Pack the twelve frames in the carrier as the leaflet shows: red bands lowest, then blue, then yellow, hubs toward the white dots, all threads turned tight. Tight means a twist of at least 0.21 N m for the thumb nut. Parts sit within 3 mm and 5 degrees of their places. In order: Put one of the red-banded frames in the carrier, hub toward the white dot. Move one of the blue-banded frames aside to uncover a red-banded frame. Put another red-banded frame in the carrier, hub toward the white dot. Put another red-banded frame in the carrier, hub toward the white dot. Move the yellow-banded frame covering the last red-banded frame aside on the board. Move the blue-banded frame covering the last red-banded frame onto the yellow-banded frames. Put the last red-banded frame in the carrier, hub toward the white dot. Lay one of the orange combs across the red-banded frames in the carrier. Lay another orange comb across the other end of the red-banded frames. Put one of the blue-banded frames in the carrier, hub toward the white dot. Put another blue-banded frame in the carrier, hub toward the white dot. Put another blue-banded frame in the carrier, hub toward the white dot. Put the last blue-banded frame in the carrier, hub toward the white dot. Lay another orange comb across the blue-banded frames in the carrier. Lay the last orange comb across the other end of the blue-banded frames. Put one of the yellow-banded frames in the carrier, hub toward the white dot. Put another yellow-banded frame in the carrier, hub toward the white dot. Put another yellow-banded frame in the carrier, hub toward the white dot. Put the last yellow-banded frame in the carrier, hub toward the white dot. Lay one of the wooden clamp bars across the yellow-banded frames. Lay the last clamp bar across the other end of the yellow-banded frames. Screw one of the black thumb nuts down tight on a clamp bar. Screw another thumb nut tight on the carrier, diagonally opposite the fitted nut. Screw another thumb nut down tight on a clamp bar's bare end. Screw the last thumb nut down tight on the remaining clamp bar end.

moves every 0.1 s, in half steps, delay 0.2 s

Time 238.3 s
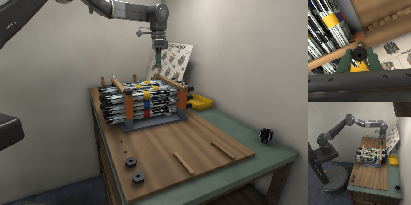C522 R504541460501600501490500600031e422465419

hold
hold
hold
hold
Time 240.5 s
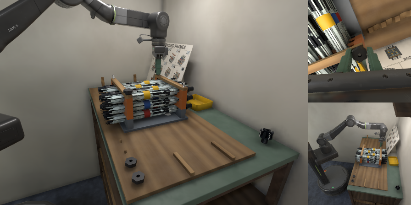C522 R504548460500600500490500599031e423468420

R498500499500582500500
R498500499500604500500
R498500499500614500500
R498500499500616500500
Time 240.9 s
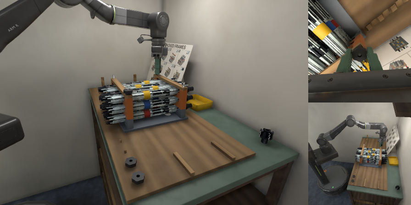C522 R504548460500600500536500593031e423468419

R498500499500616500500
R498500499500616500500
R498500499500616500500
R498500499500616500500
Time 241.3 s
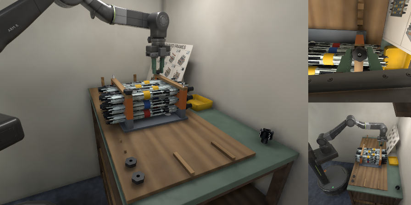C522 R504548460500600500594500533031e423468420

R498500499500616500500
R498500499500616500500
R498500499500616500500
R498500499500616500500
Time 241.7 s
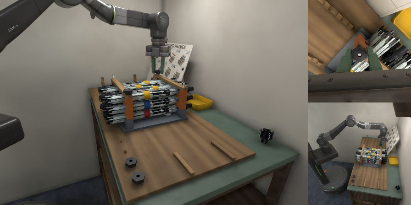C522 R504548460500600500586500449031e423468420

R498500499500616500500
R498500499500616500500
R498500499502616499500
R498500501502616499500
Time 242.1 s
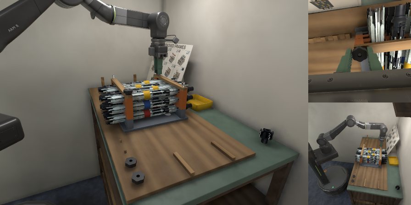C522 R504548460500600500516500401031e423468420

R498500501500616500500
R498500501500616500500
R498500501502614499500
R498500501502614499500
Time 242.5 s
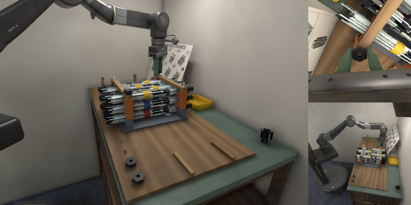C522 R504548460500600500434500424031e423468420

R498500501500616500500
R498500501500612500500
R498500501502592499500
R498500501502566499500
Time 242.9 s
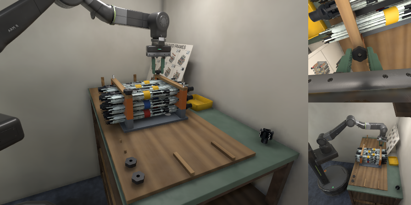C522 R504548460500600500400500501031e423468420

R498500501500534500500
hold
R498500501502502499500
hold
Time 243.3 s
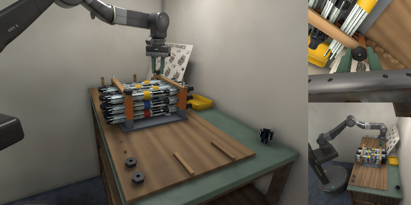C522 R504548460500600500409500541031e423468420

hold
R498500501500498500510
R498500501500498500508
hold
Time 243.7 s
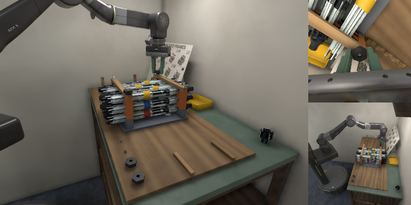C522 R504548460500600500409500542031e423468420

hold
hold
hold
R498496499500496500500
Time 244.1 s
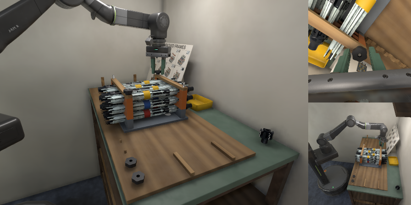C522 R504548460500600500409500541039e423468420

R498496499500476500500
R498496499502450499500
R498496499502420499500
R498496499499396498500
R498496499499388498500
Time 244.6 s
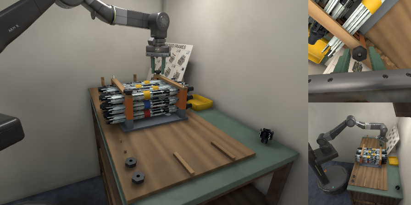C522 R504548460500600501401500515039e423468419

R498496499500386500500
R499496496500384500500
R498498499500384500500
R498498499500386500500
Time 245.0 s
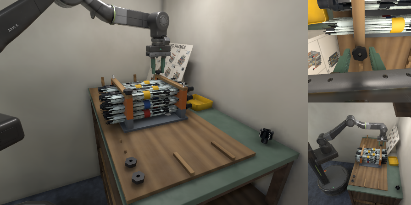C522 R504548460500600500423500436039e423468419

R498498499500386500500
R498496499500384500500
R498496499499384498500
R498498499499384498500
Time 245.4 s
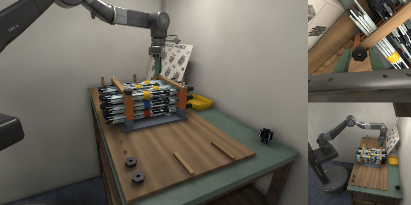C522 R504548460500600500500500400039e423468419

R496498499500386500500
R496498499500386500500
R498498499500384500500
R498498499500384500500
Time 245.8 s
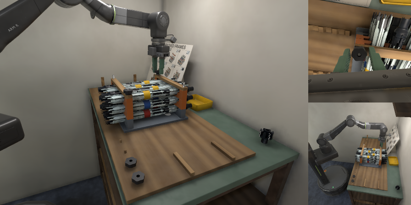C522 R504548460500600500576500435039e423468419

R498498499499386498500
R498498499499386498500
R498496499500384500500
R498498499500384500500
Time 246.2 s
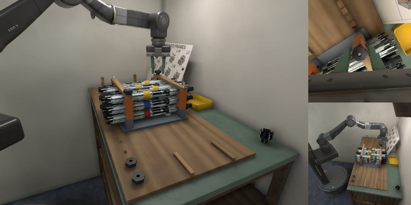C522 R504548460500600500599500517039e423467419

R498498499500386500500
R498498499500386500500
R498498501502388499500
R498498501501408498500
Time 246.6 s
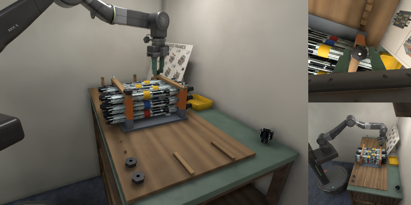C522 R504548460500600500550500586039e423468419

R498496499499434498461
R498496499500466500500
R498498499500490500500
hold
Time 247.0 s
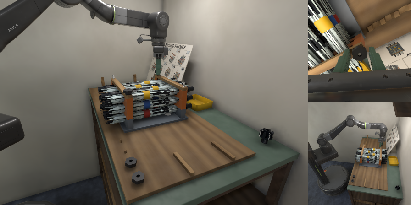C522 R504547460500600500492500600039e423468419

hold
R498498499500500500500
R498498499500504500500
R498498499500524500500
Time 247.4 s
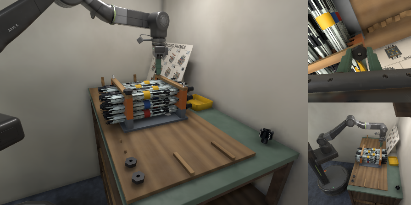C522 R504548460500600500490500599030e423468419

R498498499500550500500
R498498499500580500500
R498498499500604500500
R498498499500612500500
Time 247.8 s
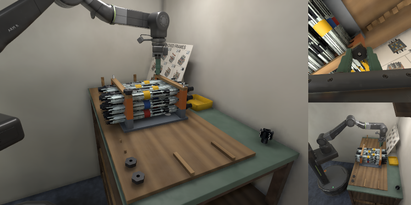C522 R504548460500600500526500597030e423468419

R498498499500614500500
R498498499500616500500
R498498501500616500500
R498498501500616500500
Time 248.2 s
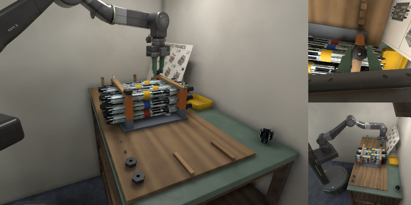C522 R504548460500600500590500543030e423468419

R498498501500616500500
R498498501500614500500
R500498500502614499500
R500498500502616499500
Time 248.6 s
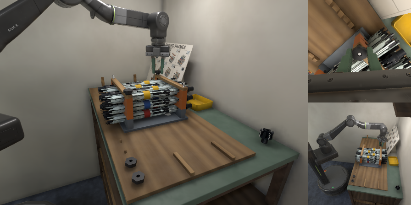C522 R504548460500600500591499459030e423468420

R500498500500616500500
R500498500500616500500
R500498500502616499500
R500498500502614499500
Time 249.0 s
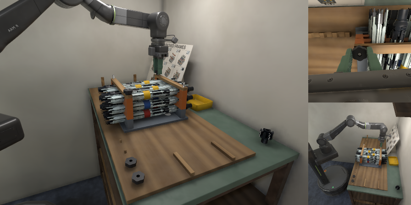C522 R504548460500600499526499404030e423468420

R502498499502614499500
R501498498501616498500
R499498498499616498500
R499498498500616500500
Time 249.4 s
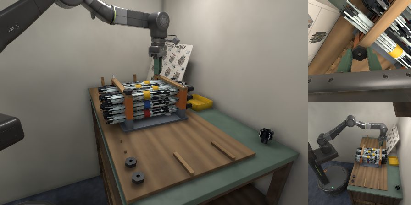C522 R504548460500600500443500418029e423468419

R499498498500616500500
R499498498500616500500
R499498498500610500500
R499498498500590500500
